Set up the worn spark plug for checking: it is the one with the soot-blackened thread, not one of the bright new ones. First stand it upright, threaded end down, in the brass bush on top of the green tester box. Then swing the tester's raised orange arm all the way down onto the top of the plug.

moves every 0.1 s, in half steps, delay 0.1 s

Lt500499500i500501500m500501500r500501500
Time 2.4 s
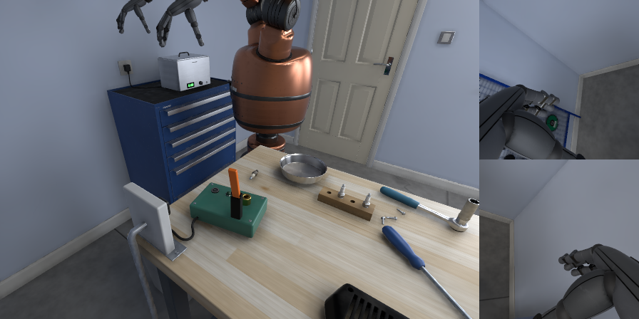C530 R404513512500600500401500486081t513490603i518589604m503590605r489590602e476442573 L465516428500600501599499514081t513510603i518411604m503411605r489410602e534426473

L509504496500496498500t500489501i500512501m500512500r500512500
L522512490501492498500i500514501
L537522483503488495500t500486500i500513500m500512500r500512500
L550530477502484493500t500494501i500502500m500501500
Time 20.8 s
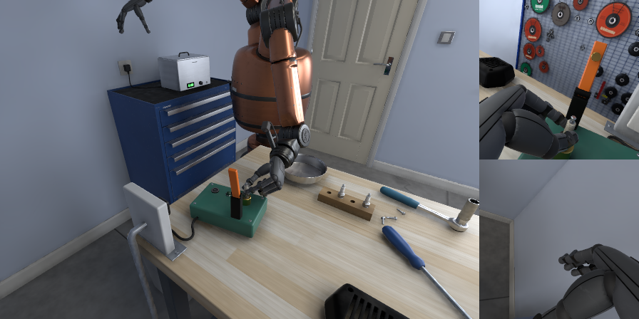C530 R404513512500600500401500486081t513490603i518589604m503590605r489590602e476442573 L510591367415544472470501595002t513472604i513453606m505462554r492464548e530506435

Lt500501500i500499500m500499500
Lt500503500i500497500m500499499
Lt500505500i500495499
Lt500517500i499478498m500501503r500501503
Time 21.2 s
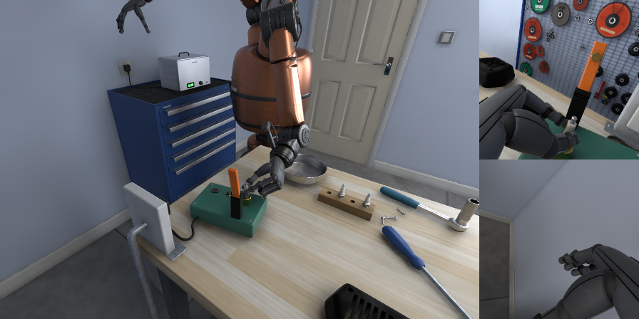C530 R404513512500600500401500486081t513490603i518589604m503590605r489590602e476442573 L510591367415544472470501595005t513475605i514453606m505462554r492464548e530506435

Lt500519500i499475497m500502506r500502505
Lt500513500i500482499m500501504r500502506
Lt500505500i500493500m500500505
Li500500501m500500504
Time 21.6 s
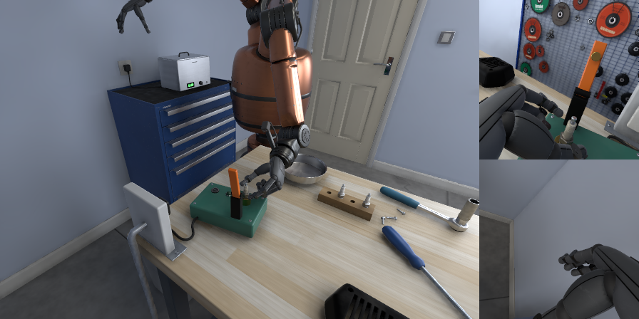C530 R404513512500600500401500486081t513490603i518589604m503590605r489590602e476442573 L510592367415544472470501595033t513491605i513429605m505463558r492466554e530506435

Lr500500501
Lr500500501
hold
hold
L502496501
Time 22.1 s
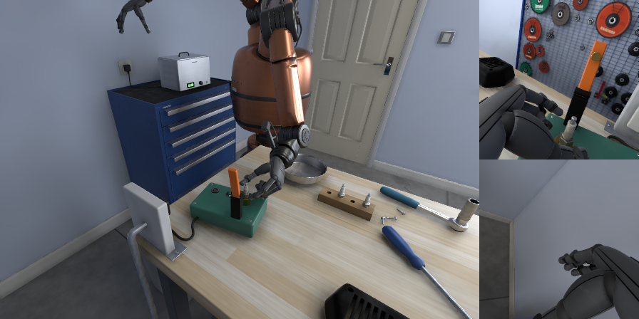C530 R404513512500600500401500486081t513490603i518589604m503590605r489590602e476442573 L510592367415544472470501595032t513492605i513430606m505463562r492466555e530506435

L507488502
L516476504
L521462501500502502500
L521450493503506503500
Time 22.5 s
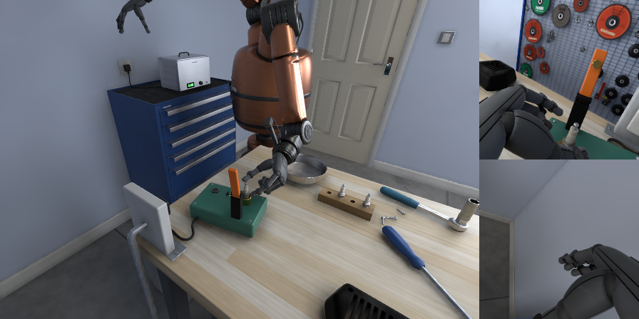C530 R404513512500600500401500486081t513490603i518589604m503590605r489590602e476442573 L512587367414544473470501595032t513492605i513430606m505463562r492466555e531501435

L505440472508516506500
L490436451513524509500
L484442442515526509500
L483454447512522507500
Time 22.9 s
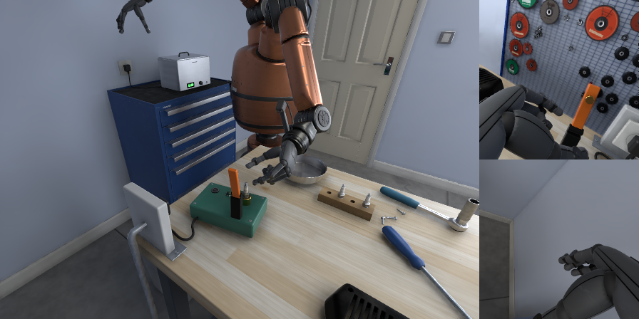C530 R404513512500600500401500486081t513490603i518589604m503590605r489590602e476442573 L511573358409540490485491599032t513492605i513430606m505463562r492466555e535496434

L484472452510516506500
L484488461507512504500
L491496480503506503500
L497498495
